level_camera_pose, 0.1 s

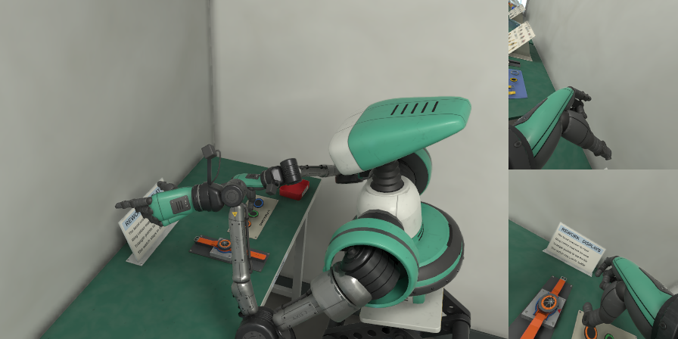R -58 914 1206, -39 92 -1, -86 -36 36, 37, tips 15 11 113, 15 83 114, 6 44 75, -10 40 66, -22 39 60. L -251 663 912, -73 29 61, 65 3 76, 72, tips 15 12 123, 15 -106 124, 6 -44 75, -10 -40 66, -22 -40 60. Base. Camera 1048, 1 54 84, 100 -1 0
R485729552461592499414464536037t500500500i500500500m500500500r500500500l500500500 L437666478427529561565503576072t500500500i500500500m500500500r500500500l500500500 B500500500

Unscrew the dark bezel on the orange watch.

R484735545476597499409478535037r500500501l501500500 Lr500500501
